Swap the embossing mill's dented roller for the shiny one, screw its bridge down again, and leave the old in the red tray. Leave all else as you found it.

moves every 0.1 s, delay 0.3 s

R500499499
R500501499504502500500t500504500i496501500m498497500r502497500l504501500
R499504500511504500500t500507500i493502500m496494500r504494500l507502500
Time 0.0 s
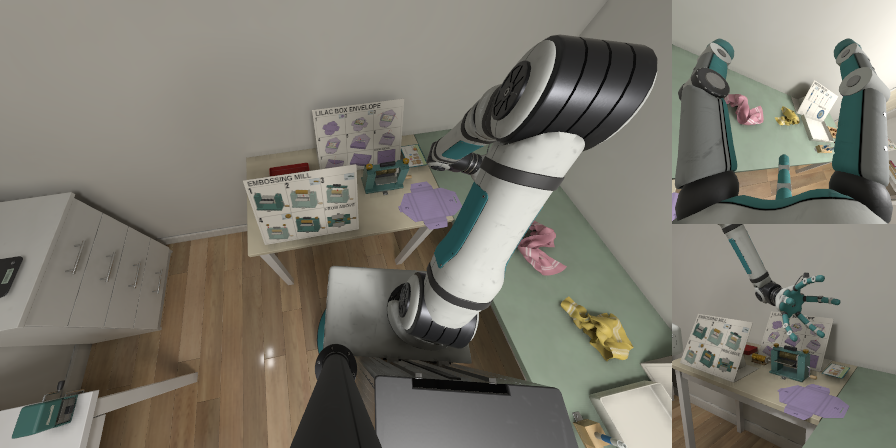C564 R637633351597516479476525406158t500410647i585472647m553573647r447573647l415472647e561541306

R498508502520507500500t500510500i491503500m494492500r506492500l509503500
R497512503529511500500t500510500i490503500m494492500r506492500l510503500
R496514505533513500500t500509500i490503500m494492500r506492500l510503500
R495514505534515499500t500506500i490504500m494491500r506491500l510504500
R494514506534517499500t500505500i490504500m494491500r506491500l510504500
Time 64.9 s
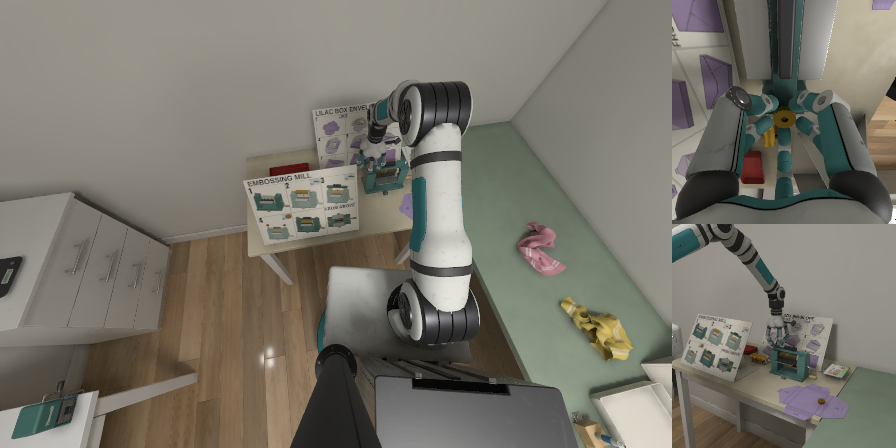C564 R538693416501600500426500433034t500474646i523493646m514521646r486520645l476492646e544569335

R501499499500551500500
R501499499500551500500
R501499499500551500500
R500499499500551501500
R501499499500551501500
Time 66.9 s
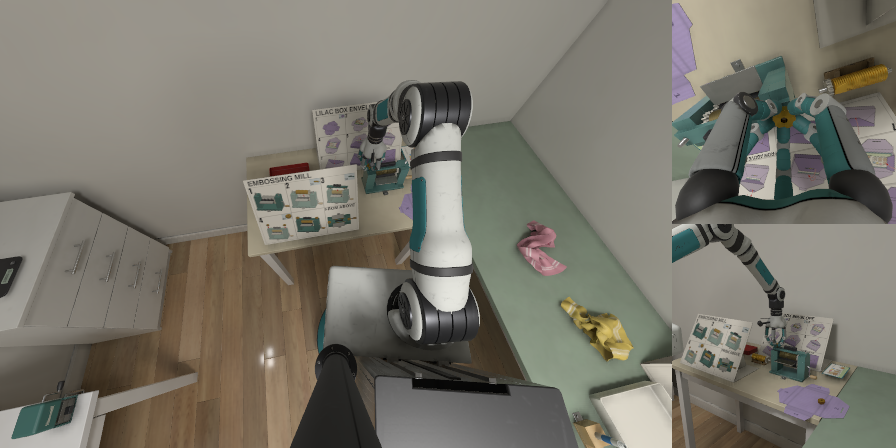C564 R538694416500600500445500583021t500482645i518496645m511515645r488514645l482494646e544569335

R501498499500449500500
R501498499500449500500
R501498499500449500500
R501498499500449500500
R501498499500449500500
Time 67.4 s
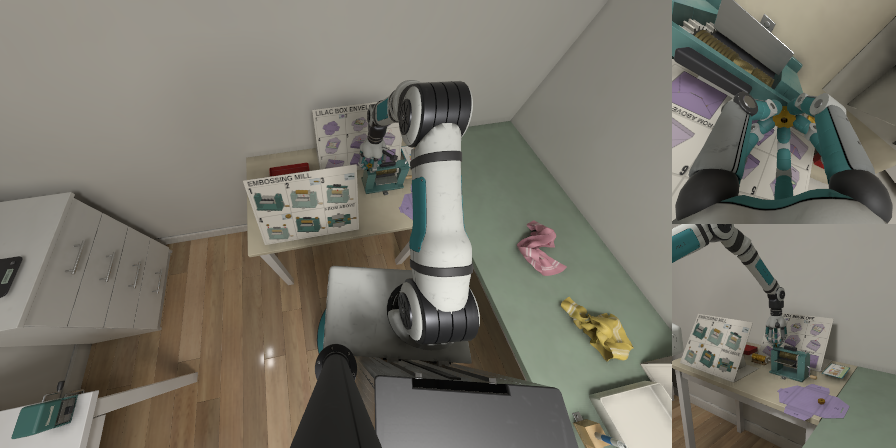C564 R538694416500600500400500501021t500482645i518495645m511515645r489515645l482495646e544569335

R501498499500448500500
R501498499500448500500
R501498499500449500500
R501498499500460500500t500507497i489502495m494492495r507492495l511503495
R501498499500480500500t500499500i499500500m500499500r500499500l501500500
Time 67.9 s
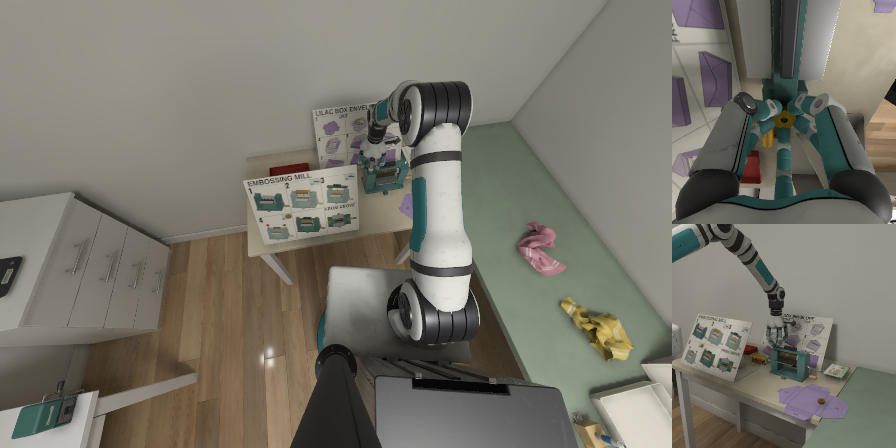C564 R538694416500600500443500418021t500482645i518495645m511515645r489515645l482495646e544569335

Ri501500500m500501500r500501500l499500500
hold
R502499499500513500500t500500499i500500499m500500499r500500499l500500499
R501499499500533500500t500499499i501499499m501500499r500500499l499500499
R501499499500546500500t500494500i504498500m503504500r497503500l496498500
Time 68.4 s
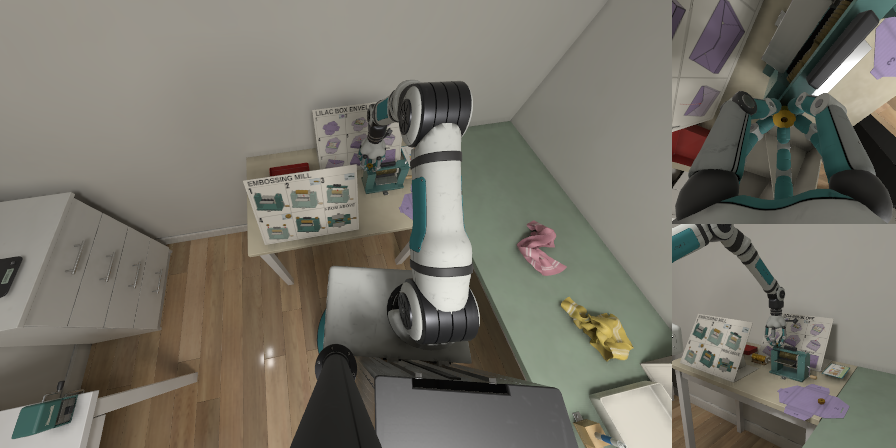C564 R538693416500600500486500401024t500480646i520495646m512517646r488516646l480494646e544568335

R501499498500551500500t500492501i506497501m504506500r495506500l494498500
R501499498501551500500t500493501r495507501
R501499499501551500500m502503501r498504501
R501499499500551500500l498499501
R501499499500551500500i501499500
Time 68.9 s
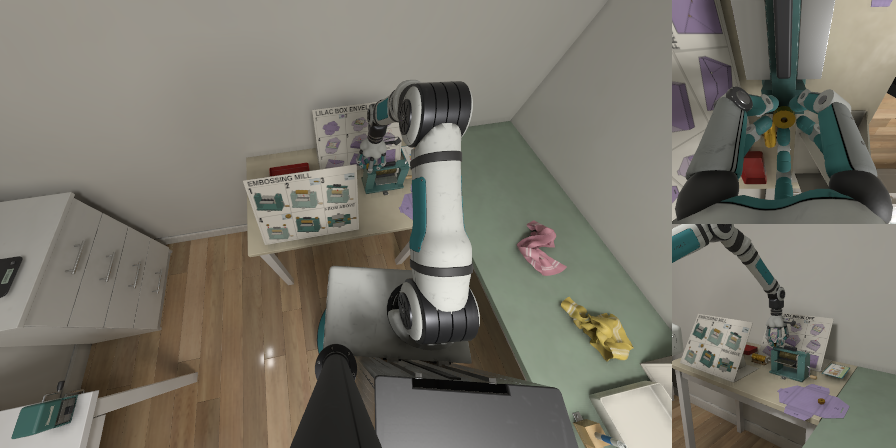C564 R538693416501600500424500435035t500474646i524493646m515521646r485520646l476493646e544569335

R501499499500551500500r500499500
R501498499500551501500
R501499499500551501500
R501499499500551500500
R500499499500551500500
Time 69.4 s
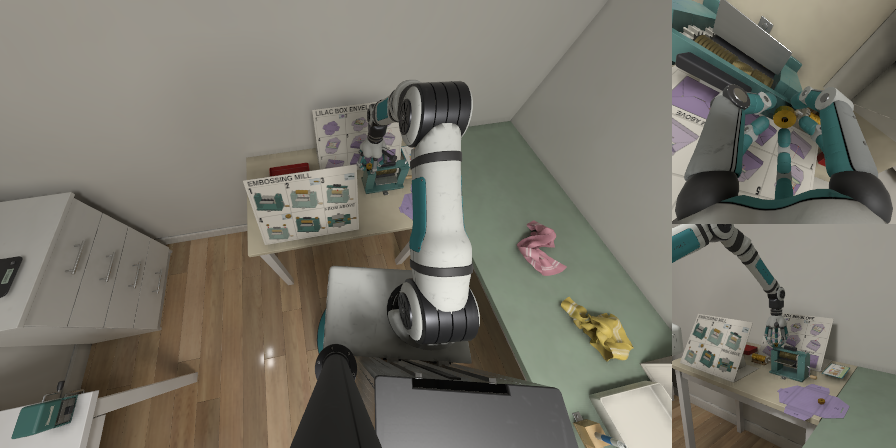C564 R538693416501600500403501525041t500472646i526491646m517523647r483523646l473491647e544569335

R500499499500551500500
R501499499500550500500m499499500r501500500l502500500
R501499499500534500500t500504500i496501500m497496500r503497500l505501500
R501499499500514500500t500507500i493502500m495494500r505494500l505502500
Rt500510500i491503500m497496500r506492500l505502500
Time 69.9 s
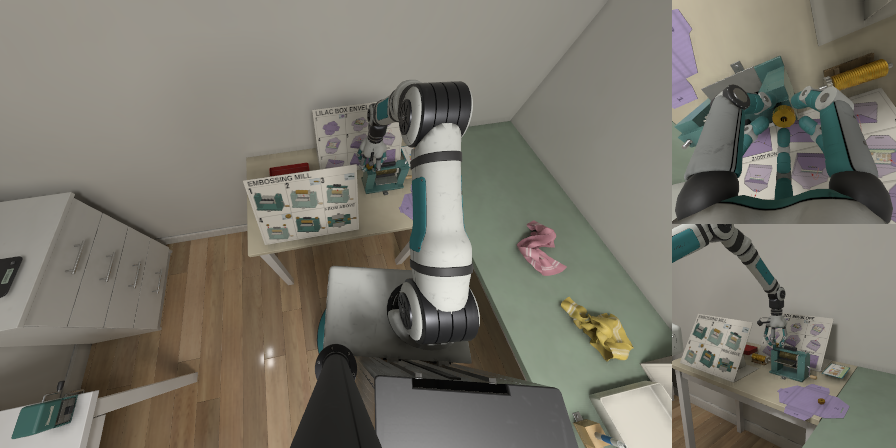C564 R538693416500600499466501594040t500472646i526491646m517523647r483522646l473491647e544569335

Rt500504500i495502500m497496500r503496500l505502500
Rt500504500i496502500m497496500r503496500l506502500
Rt500504497i494502496m496494496r504494496l507502496
R501499499500499500500t500510495i486505492m491488492r509488492l513504492
R501499499500483500500t500510494i485505491m491488491r509487490l514504491
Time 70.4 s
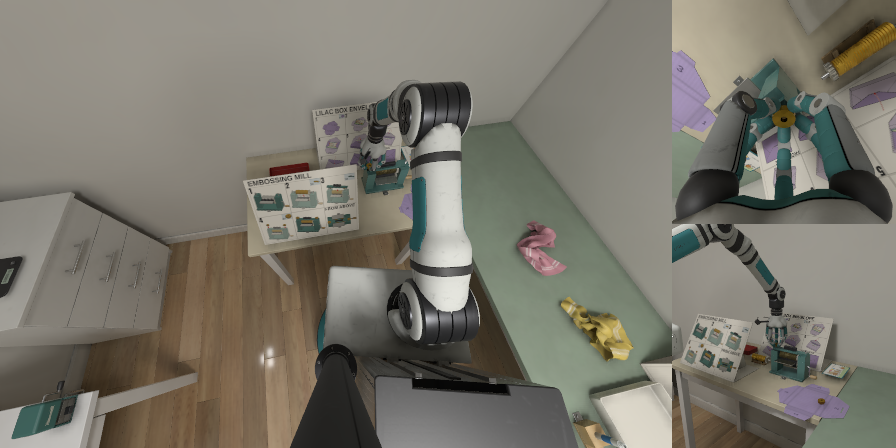C564 R538693416500600499487501599026t500479647i520493647m513517647r488517647l480493647e544569335

R501498499501462500500m492489493r509488492l512504493
R501497499501451501500t500510495m493489493r509488492
R501497499500449500500t500512494i484505490m492487491r510486490l514505491
R502497499500449500500t500513492i481506488m490485489r511484488l517506489
R501497499500449500500t500514492i480506488m490484489r512483487l518506489
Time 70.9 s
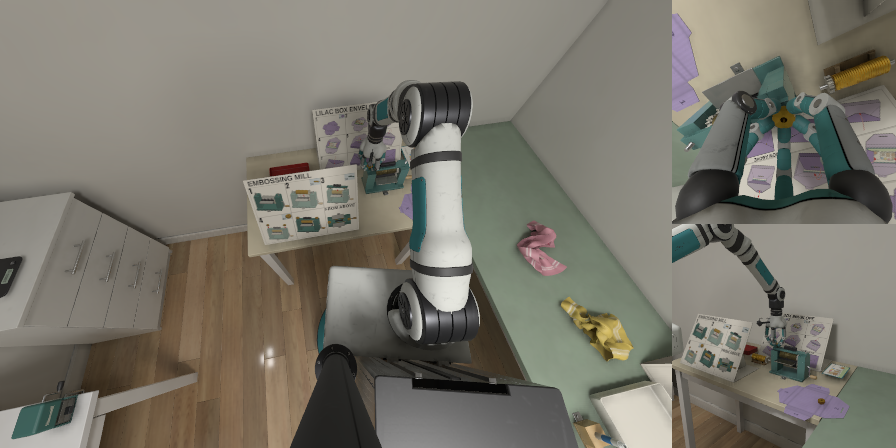C564 R538694416500600500451500587022t500480646i518494646m510515645r489515646l482494646e544569335

R501497499500449500500
R501497499500448500500
R502497499500448500500r511482487
R502497499500449500500
R501497499501449500500
